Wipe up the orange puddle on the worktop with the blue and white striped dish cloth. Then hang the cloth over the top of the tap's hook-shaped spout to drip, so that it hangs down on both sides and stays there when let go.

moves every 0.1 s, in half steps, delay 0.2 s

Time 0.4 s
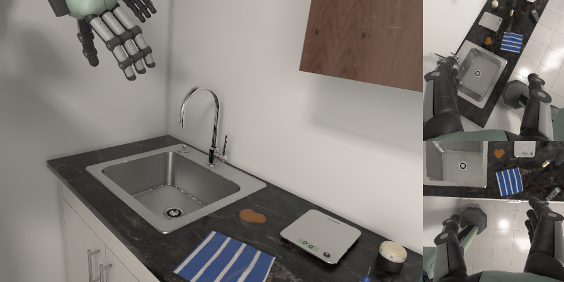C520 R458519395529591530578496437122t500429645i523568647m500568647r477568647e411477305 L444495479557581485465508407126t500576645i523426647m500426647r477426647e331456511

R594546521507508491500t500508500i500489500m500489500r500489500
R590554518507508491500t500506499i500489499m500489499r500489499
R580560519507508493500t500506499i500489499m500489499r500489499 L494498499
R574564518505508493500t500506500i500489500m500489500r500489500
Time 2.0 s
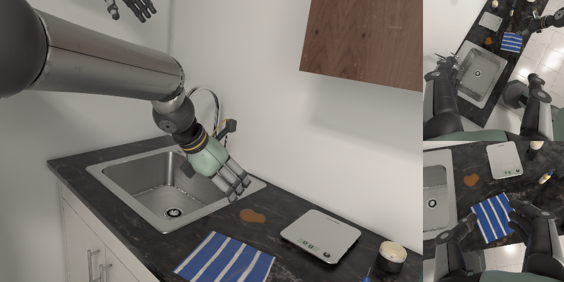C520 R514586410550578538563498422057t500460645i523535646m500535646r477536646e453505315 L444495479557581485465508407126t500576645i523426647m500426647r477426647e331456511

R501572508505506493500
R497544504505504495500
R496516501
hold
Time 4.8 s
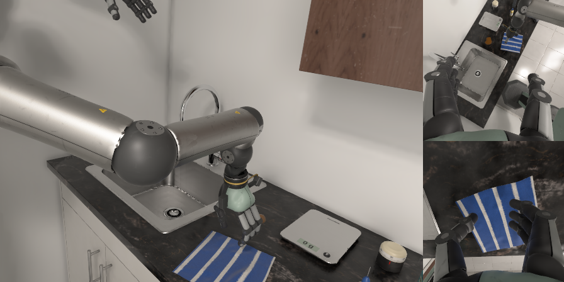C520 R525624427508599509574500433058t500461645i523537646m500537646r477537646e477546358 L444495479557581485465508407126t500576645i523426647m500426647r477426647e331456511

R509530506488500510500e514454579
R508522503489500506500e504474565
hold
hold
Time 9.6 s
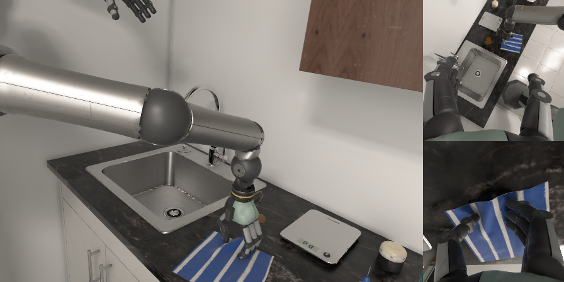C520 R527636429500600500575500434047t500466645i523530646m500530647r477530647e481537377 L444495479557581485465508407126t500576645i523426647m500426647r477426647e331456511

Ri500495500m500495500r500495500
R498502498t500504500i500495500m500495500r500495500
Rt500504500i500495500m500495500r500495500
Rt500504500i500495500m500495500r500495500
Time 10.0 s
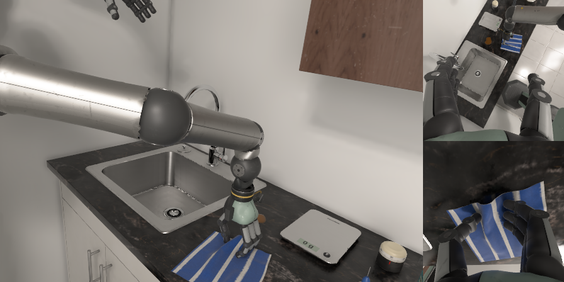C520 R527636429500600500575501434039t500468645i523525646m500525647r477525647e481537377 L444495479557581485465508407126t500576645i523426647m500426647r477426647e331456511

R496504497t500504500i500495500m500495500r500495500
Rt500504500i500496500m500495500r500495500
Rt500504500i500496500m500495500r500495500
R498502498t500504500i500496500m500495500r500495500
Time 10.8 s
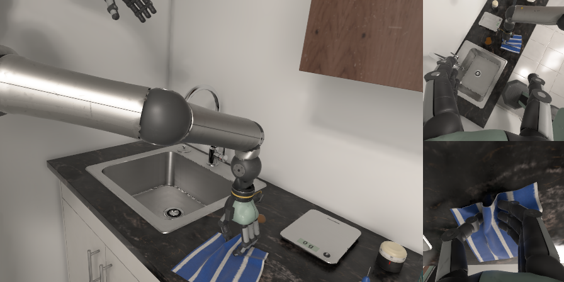C520 R527636429500600500575500434022t500475644i523515646m500514646r477515647e481537377 L444495479557581485465508407126t500576645i523426647m500426647r477426647e331456511

R496502497t500503500i500496500m500495500r500495500
Rt500503501i500496500m500495500r500495500
Rt500503501i500496500m500495500r500495500
R498504498t500503501i500496500m500495500r500495500
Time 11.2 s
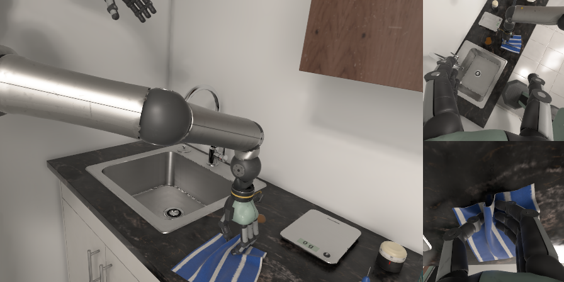C520 R527636429500600500575500434013t500478644i523511646m500509646r477509647e481537377 L444495479557581485465508407126t500576645i523426647m500426647r477426647e331456511

R498504498t500504500i500496500m500495500r500495500
Rt500504500i500496500m500495500r500495500
Rt500504500i500496500r500496500
Rt500504500i500496500
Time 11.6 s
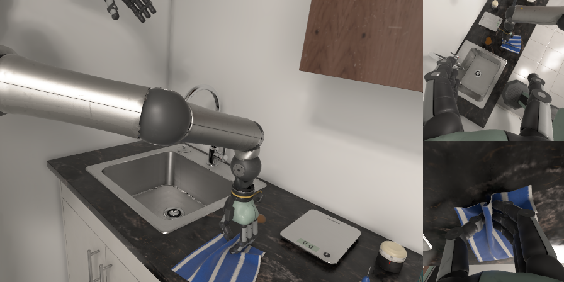C520 R527636429500600500575500434003t500482645i523506646m500503647r477503647e481537377 L444495479557581485465508407126t500576645i523426647m500426647r477426647e331456511

Rt500504500i500496500
Rt500502500i500496500
Rt500508497i500497498m500495498r500495498
R496504497t500518492i500492496m500489495r500490495
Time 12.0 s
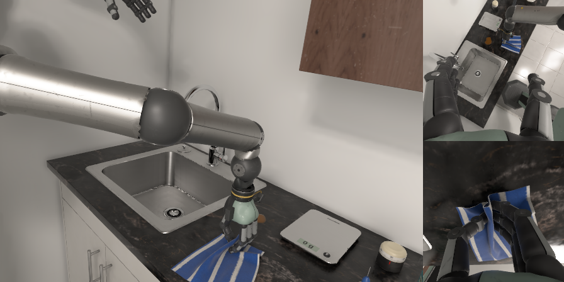C520 R527636429500600500575500434000t500484645i523502646m500502647r477501647e481537377 L444495479557581485465508407126t500576645i523426647m500426647r477426647e331456511

Rt500528485i500488493m500483492r500485492
Rm500483491
hold
Rr500497498
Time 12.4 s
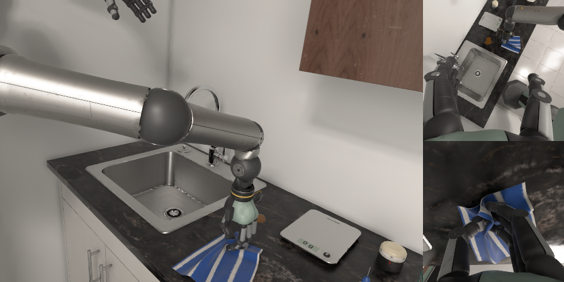C520 R527636429500600500575500434000t500486644i523493642m500503647r477491642e481537377 L444495479557581485465508407126t500576645i523426647m500426647r477426647e331456511

hold
hold
R498500498
R498492498
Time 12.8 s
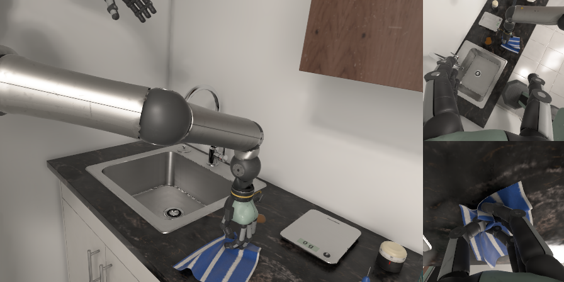C520 R527636429500600500575500434000t500487644i523489639m500504647r477486639e481537377 L444495479557581485465508407126t500576645i523426647m500426647r477426647e331456511

R498488502501498496500
R500488514507500491500
R502490529514502486500m500477489
R506494541519504481500
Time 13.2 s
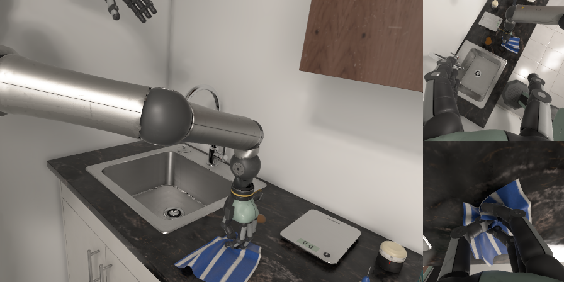C520 R527635429502600501576499435000t500494641i523489639m500508649r477486639e481536376 L444495479557581485465508407126t500576645i523426647m500426647r477426647e331456511

R508494552524506477500t500517490
R509496556526506478500i500499500
R511498556526504478500
R511500556526504476500
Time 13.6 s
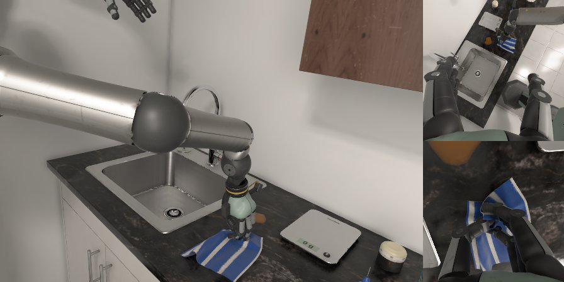C520 R530634441518597518573499431000t500495641i523489639m500509649r477486639e480538367 L444495479557581485465508407126t500576645i523426647m500426647r477426647e331456511

R509500556524504474500
R509502556524504474500
R507500556524504474500
R503502557524504474500
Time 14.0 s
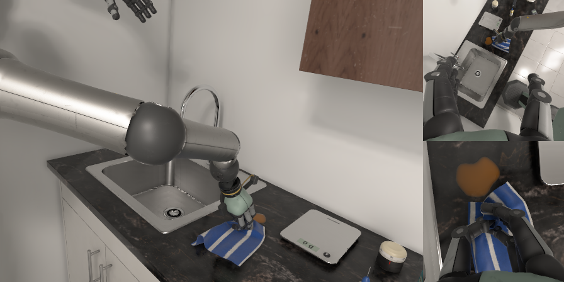C520 R533634454536587534570499429000t500495640i523488640m500509649r477486639e479541364 L444495479557581485465508407126t500576645i523426647m500426647r477426647e331456511

R495500556524504474500
R481500554524504474500r500501501
R472500548520504477500
R471498540512502486500
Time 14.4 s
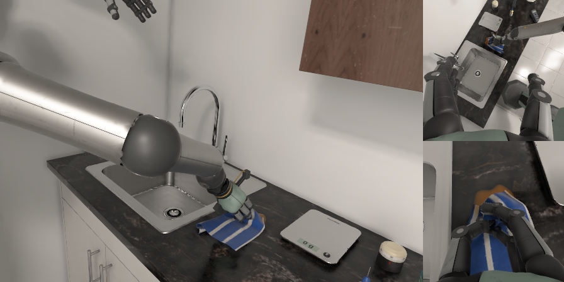C520 R534634465551573546567499426000t500495640i523488640m500509649r477485638e478545364 L444495479557581485465508407126t500576645i523426647m500426647r477426647e331456511

R483498532
R502498514
R517496497
R532494477
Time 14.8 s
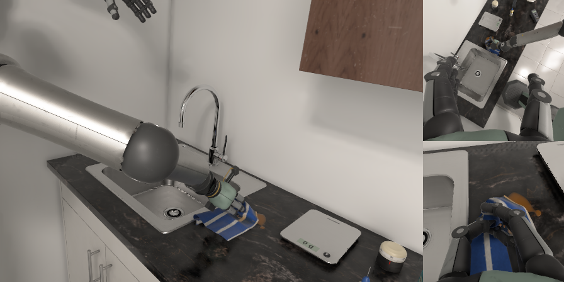C520 R530633473558564550566499425000t500496640i523488639m500509649r477486639e478550367 L444495479557581485465508407126t500576645i523426647m500426647r477426647e331456511

R544494462
R549494457
R551496459
R548496467
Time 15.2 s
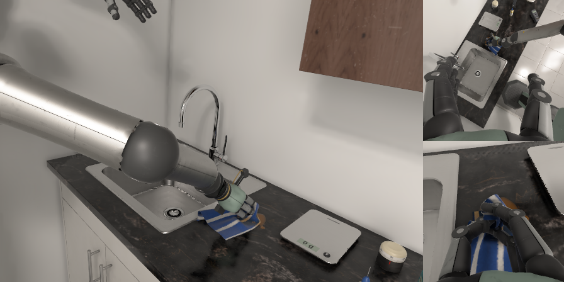C520 R538633468558564550566499425000t500496640i523488639m500509649r477486639e478549365 L444495479557581485465508407126t500576645i523426647m500426647r477426647e331456511

R538498478
R525498494
R508498511
R489496531
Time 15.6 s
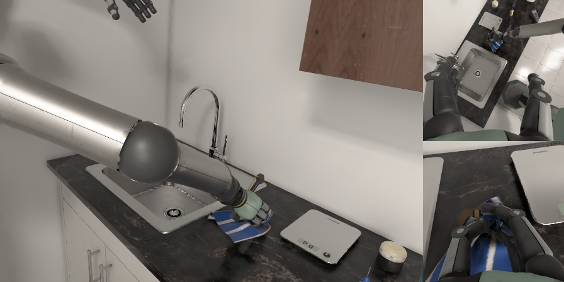C520 R548633461558564550566499425000t500496640i523488639m500509649r477486639e478548363 L444495479557581485465508407126t500576645i523426647m500426647r477426647e331456511

R477498545
R469500556
R464500561
R466500559
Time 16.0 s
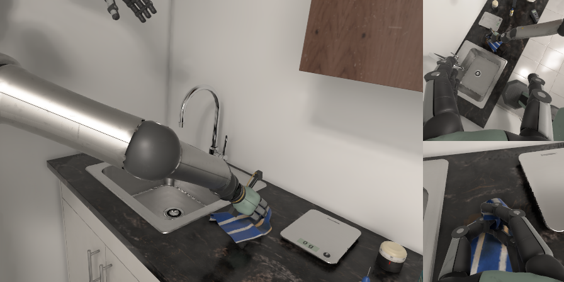C520 R546633469558564550566499425000t500496640i523488639m500509649r477486639e478549368 L444495479557581485465508407126t500576645i523426647m500426647r477426647e331456511

R474500551
R484500538
R497500520
R512496498
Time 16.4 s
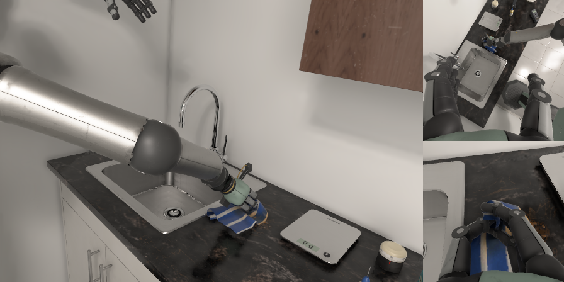C520 R540633481558564550566499425000t500496640i523488639m500509649r477486639e478551377 L444495479557581485465508407126t500576645i523426647m500426647r477426647e331456511

R528494478
R542494464
R549494457
R551496458
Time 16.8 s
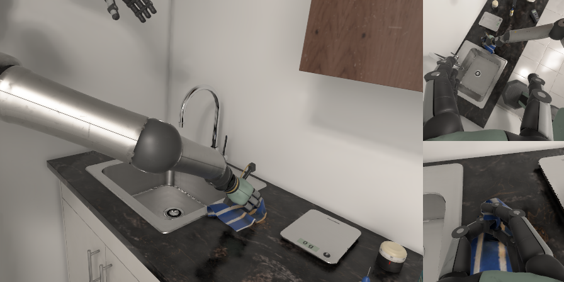C520 R545633480558565550566499425000t500496640i523488639m500509649r477486639e478551378 L444495479557581485465508407126t500576645i523426647m500426647r477426647e331456511

R549496461
R539496472500500498500
R526496488
R509498507502500498500
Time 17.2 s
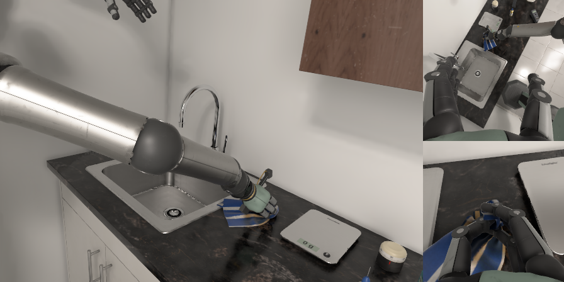C520 R556633471558564550566499425000t500496640i523488639m500509649r477486639e478550376 L444495479557581485465508407126t500576645i523426647m500426647r477426647e331456511

R494498525
R479500543
R469500556500500498500
R462500559
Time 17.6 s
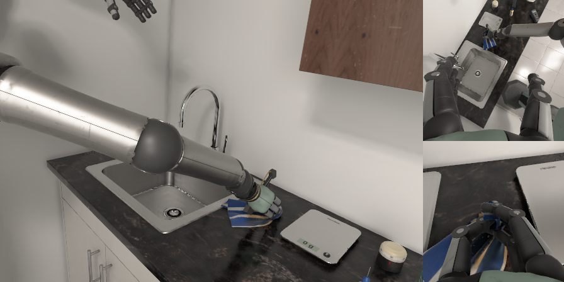C520 R558633474558563551566500425000t500496640i523488639m500509649r477486639e478551379 L444495479557581485465508407126t500576645i523426647m500426647r477426647e331456511

R463498557500500498500
R468498552502500498500
R476498539
R491496517500500498500
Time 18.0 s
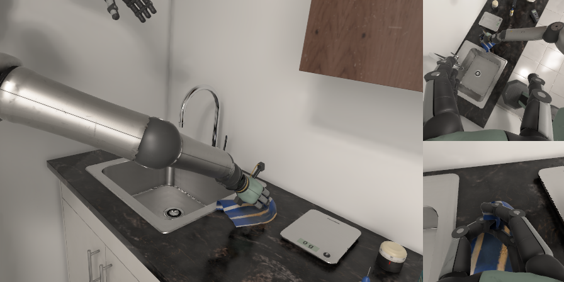C520 R551633486559563551566499425000t500496640i523488639m500509649r477487639e477553386 L444495479557581485465508407126t500576645i523426647m500426647r477426647e331456511

R508494499
R525494482
R535494469502500498500
R545494457
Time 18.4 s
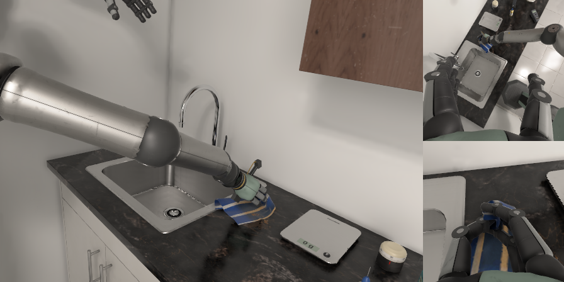C520 R551633489559562552566499425000t500496640i523488639m500509649r477486639e476553390 L444495479557581485465508407126t500576645i523426647m500426647r477426647e331456511

R550496453
R547496459500500498500
R539496470
R527496484500500498500
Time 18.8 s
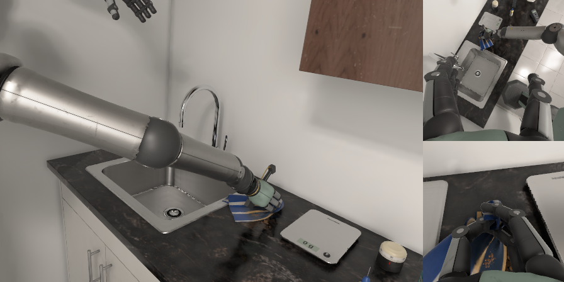C520 R562633480560561552566499425000t500496640i523488639m500509650r477486639e476553388 L444495479557581485465508407126t500576645i523426647m500426647r477426647e331456511

R512496500
R493498517502502498500
R478498535
R466500549500500498500
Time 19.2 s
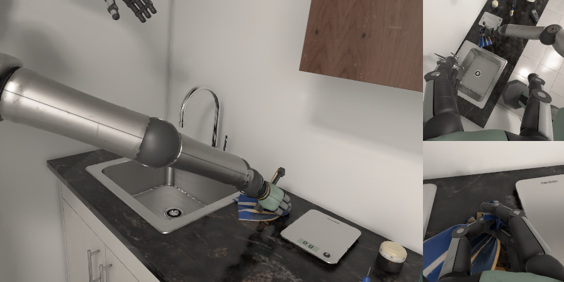C520 R567633478560560552566499425000t500496640i523488639m500509650r477486639e476554391 L444495479557581485465508407126t500576645i523426647m500426647r477426647e331456511

R459496554
R457496554
R462496549
R469496540502500498500
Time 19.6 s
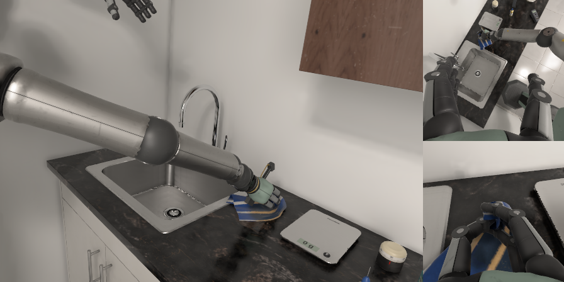C520 R560633489561559553566499425000t500496640i523488639m500509650r477486639e474555395 L444495479557581485465508407126t500576645i523426647m500426647r477426647e331456511

R482498523
R491498509
hold
hold
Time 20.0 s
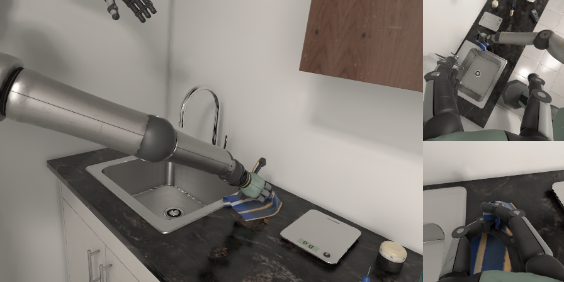C520 R556633496561559553566499425000t500496640i523488639m500509650r477487639e473556400 L444495479557581485465508407126t500576645i523426647m500426647r477426647e331456511

hold
R494476497 L498494500500500498500
R490450496e519462483 L500488500
R489422492e528432474 L504478499499500496500
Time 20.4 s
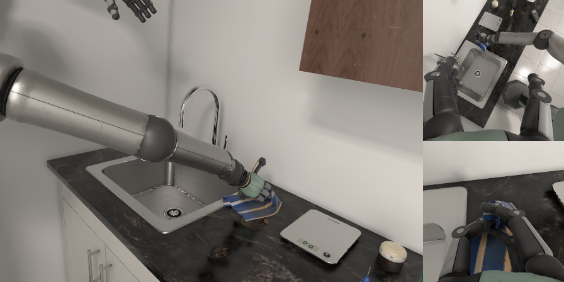C520 R555633496561559553566499425000t500496640i523488639m500509650r477487639e473556400 L444495479557581485465508407126t500576645i523426647m500426647r477426647e331456511

R485406490e528416474 L507468497497500493500
R486398488e522412473 L511460498497500491500
R483396489e517426472 L514456500498500489500
R481400489e511442469 L516452501498500489500
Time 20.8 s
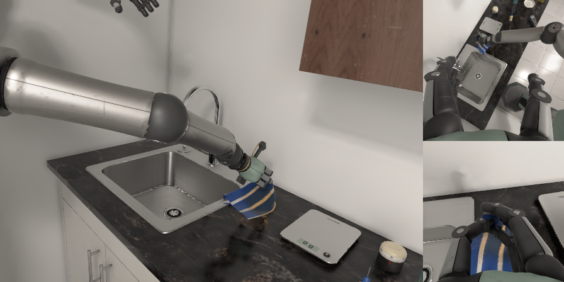C520 R553613494561558553566499425000t500496640i523488639m500509650r477487639e480537391 L447488479561578484465508407126t500576645i523426647m500426647r477426647e331455509

R479398493e509448469 L518446501498500489500
R472402498500498502500e506454477 L518446499498500488500
R461406504e501454484 L520444499498500488500
R447408512500496502500 L520442499498500488500
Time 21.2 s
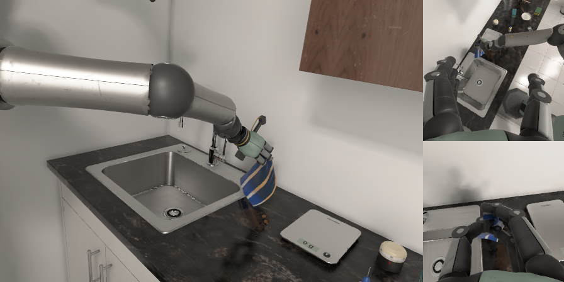C520 R549594492561559553566499425000t500496640i523488639m500509650r477487639e481527385 L451479478566573483465509407126t500576645i523426647m500426647r477426647e332454507

R441416515500494502500 L516446499496500487500
R438416519500494502500 L516450501496500487500
R440416519497494504500 L514454500498498489500
R440416519 L512460498499500492500
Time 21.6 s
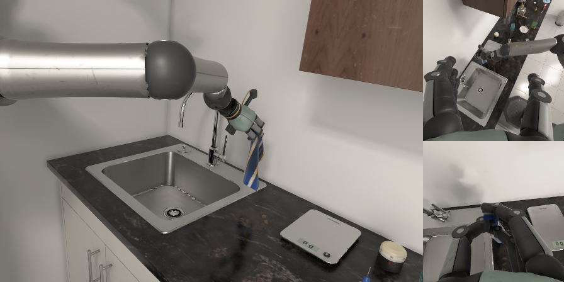C520 R538575494559559555569499427000t500496640i523488639m500509650r477487639e481518380 L456467478572567481466510406126t500576645i523426647m500426647r477426647e334453504

R439416517498496502500 L511466498499500492500
R439416517498494502500 L506476501
R438414519500494502500 L500484500499500496500
R438416519500494502500
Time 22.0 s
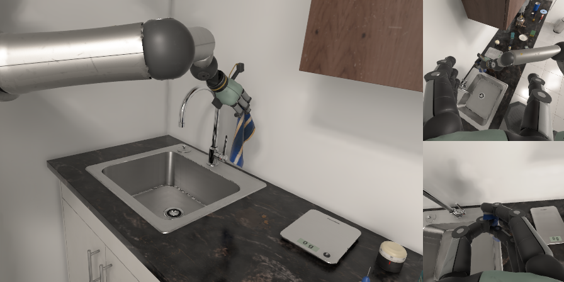C520 R526557498556561556571499430000t500496640i523488639m500509650r477487639e480509381 L460459478576562480467511406126t500576645i523426647m500426647r477426647e337452501

R441418517498494502500
R449432514498496502500 L496498501
R462450510500498502500
R479472505500498502500
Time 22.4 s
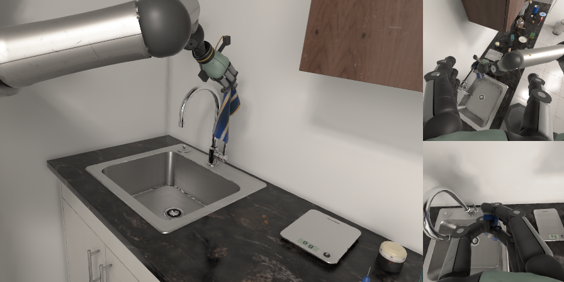C520 R513539501553562558574499433000t500496640i523488639m500509650r477487639e478501384 L460458478577561480467511406126t500576645i523426647m500426647r477426647e337452501

hold
hold
hold
hold
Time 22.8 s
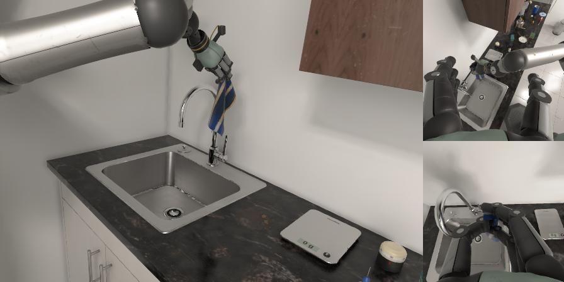C520 R510535502551563558575500434000t500496640i523488639m500509650r477487639e477497386 L460458478576561480467511406126t500576645i523426647m500426647r477426647e337452501

hold
L492498499
R494498497 L490496498
hold
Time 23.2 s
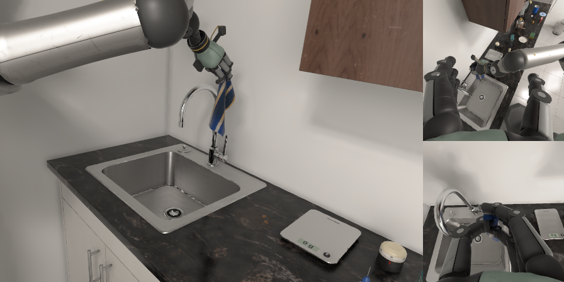C520 R510535502551563558575500434000t500496640i523488639m500509650r477487639e477497386 L460458478576561480467511406126t500576645i523426647m500426647r477426647e337452501

L492498499
hold
hold
hold
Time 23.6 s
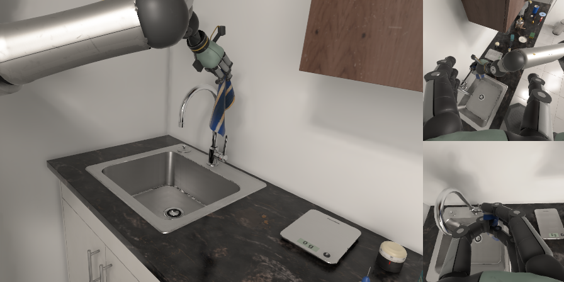C520 R510535502551563558575500434000t500496640i523488639m500509650r477487639e477497386 L460457478577561480467511406126t500576645i523426647m500426647r477426647e336452501

hold
hold
hold
hold
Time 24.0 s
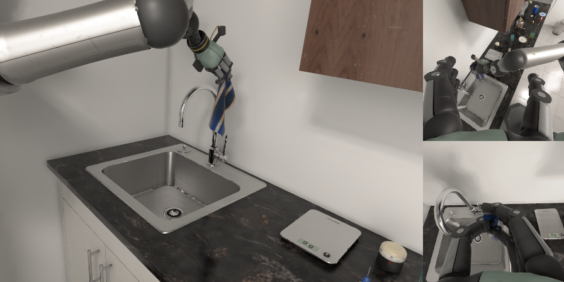C520 R510535502551563558575500434000t500496640i523488639m500509650r477487639e477497386 L460457478577561480467511406126t500576645i523426647m500426647r477426647e336452501

hold
hold
hold
hold
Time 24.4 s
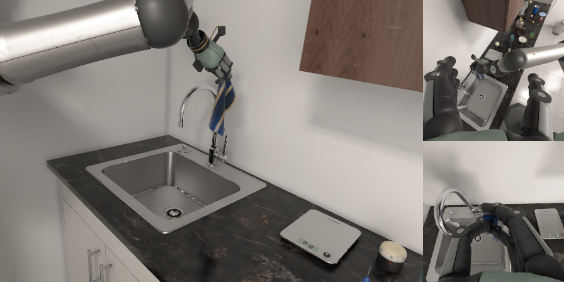C520 R510535502551563558575500434000t500496640i523488639m500509650r477487639e477497386 L460457478576561480467511406126t500576645i523426647m500426647r477426647e336452501

hold
hold
hold
hold
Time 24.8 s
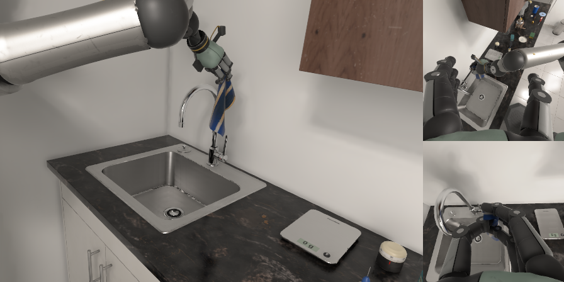C520 R510535502551563558575500434000t500496640i523488639m500509650r477487639e477497386 L460457478576561480467511406126t500576645i523426647m500426647r477426647e336452501

R499508482e502502486
R502522462e506508464
R508536438500502500500e511524445
R510546423e511532433
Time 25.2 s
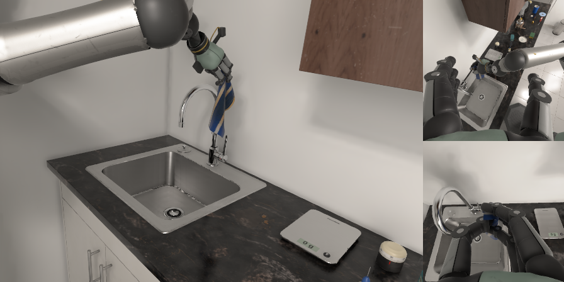C520 R510537499551563558575500434000t500496640i523488639m500509650r477487639e477497384 L459457478577561480467510406126t500576645i523426647m500426647r477426647e336452501

R511552417500502500500
R511554417500502500500
R511552419498502502500
R511552419498502502500
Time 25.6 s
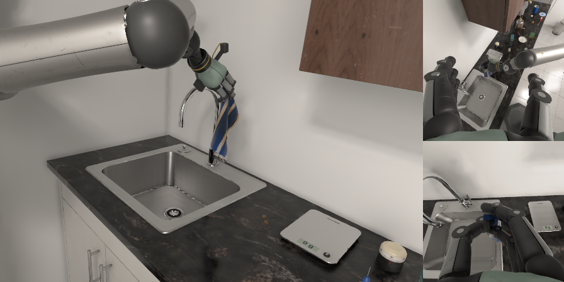C520 R514549481552563557574500433000t500496640i523488639m500509650r477487639e479505364 L460457477576561480467511406126t500576645i523426647m500426647r477426647e336452501

R509552416500504500500
R509550418
R511552417498502500500
R511550417498502500500
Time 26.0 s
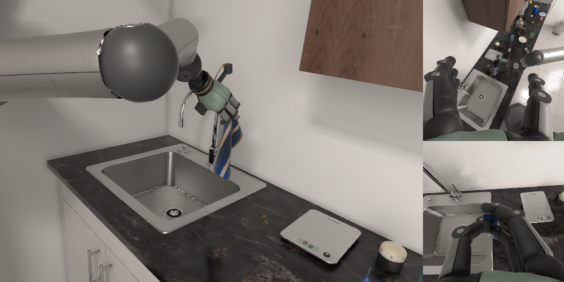C520 R516559465553563556572500431000t500496640i523488639m500509650r477487639e477512351 L460457478576561480467510406126t500576645i523426647m500426647r477426647e336452501

R511552417
R511554419500502502500
R511554421500504502500
R508558426
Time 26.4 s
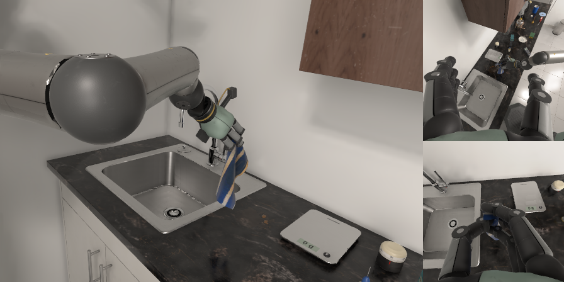C520 R520573444554564555571500430000t500496640i523488639m500509650r477487639e468522330 L460457478576561480467511406126t500576645i523426647m500426647r477426647e336452501

R504572450
R500588474
R500596490498500498500
R502596500
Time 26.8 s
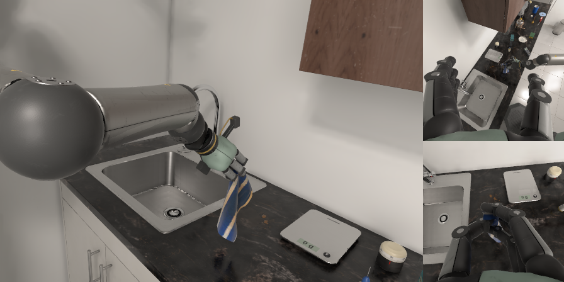C520 R522586433554564554571501429000t500496640i523488639m500509650r477487639e462526322 L459457477577561480467511406126t500576645i523426647m500426647r477426647e336452501

R510592512
R523584524e540510557
R536572538
R547562548
